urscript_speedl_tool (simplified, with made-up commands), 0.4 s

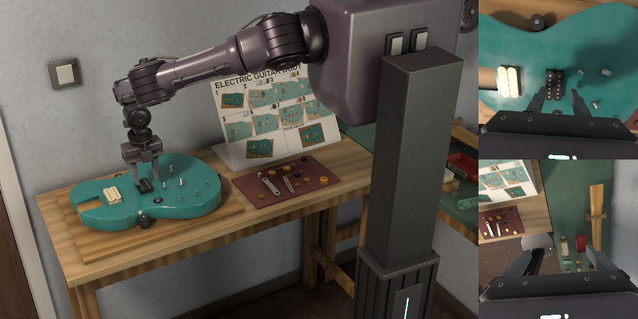R 487 636 1672, 0 100 0, 93 0 37, 110. L -306 944 1448, 0 100 0, 89 -1 45, 48. Base. Camera 1045, -2 52 85, 100 3 0

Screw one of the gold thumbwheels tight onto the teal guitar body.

right: speedl(in_tool([-0.001, 0.000, 0.000, 0.00, 0.00, 0.00]), a=5)
right: rq_move(0)
left: speedl(in_tool([-0.086, 0.185, -0.029, 0.00, 0.00, 0.00]), a=5)
left: rq_move(183)
set_base([0.000, 0.000, 0.000])
